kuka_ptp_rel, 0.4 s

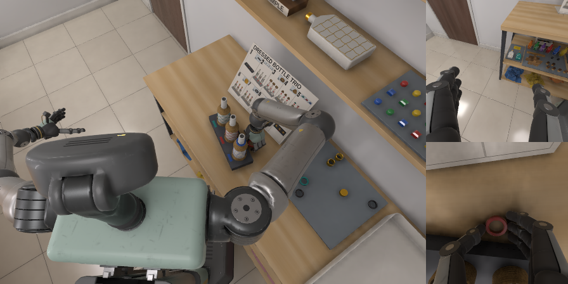R joints 82 42 -123 83 -51 -2 -85, 522 -322 18, 0 -1 -100, -79 -61 0, 39, tips 0 -30 145, 23 25 147, 0 26 147, -23 27 147. L joints 19 57 -13 43 -58 28 100, 565 577 92, 69 -46 -56, -58 -81 -6, 126, tips 0 76 145, 23 -74 146, 0 -73 147, -23 -74 147. Torso joints 825. Base. Camera -25 -183 1155, 43 5 -90, 5 -100 -3

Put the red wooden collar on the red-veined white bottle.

R: GRIP(21.7)
R: SET_thumb({thumb_x 0.0, thumb_y 6.9, thumb_z -1.9})
R: SET_index({index_x 0.0, index_y -4.4, index_z -0.7})
R: SET_middle({middle_x 0.0, middle_y -5.3, middle_z -1.3})
R: SET_ring({ring_x 0.0, ring_y -4.5, ring_z -0.7})
